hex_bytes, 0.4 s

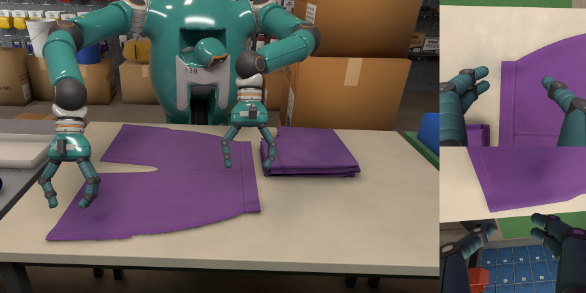R -318 453 609, 3 87 -50, 100 -5 -1, 51, tips 0 -35 145, 12 33 146, -12 33 146. L 83 411 724, 2 91 -42, -100 4 3, 76, tips 0 51 146, 12 -42 147, -12 -42 147. Base. Camera 533, 1 46 89, 100 -3 0

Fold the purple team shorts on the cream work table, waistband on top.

7F67FB8797BC8058299718008008008008008008008008007FA8358EC84383381B90B800774800800822800800822800800800800
